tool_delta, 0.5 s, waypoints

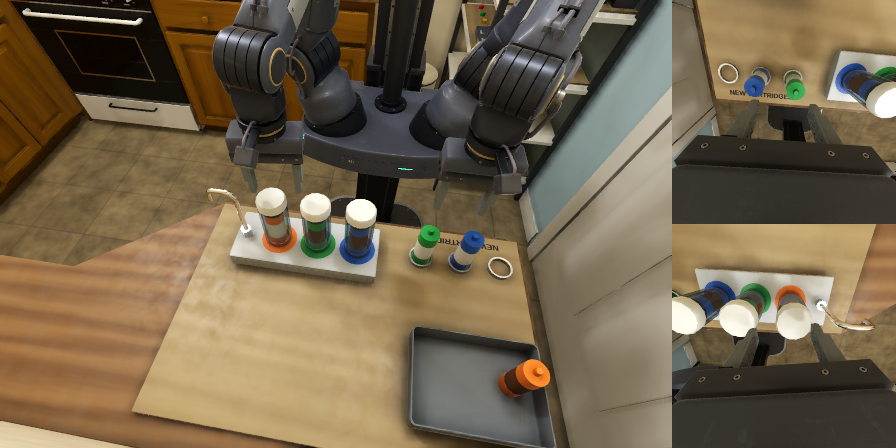R -103 443 403, 0 100 0, -100 0 2, 68. L 215 445 361, 0 100 0, -99 0 15, 64. Base. Camera 660, 1 81 58, 100 -1 0

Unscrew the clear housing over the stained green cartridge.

R511431504500500479500 L500499500
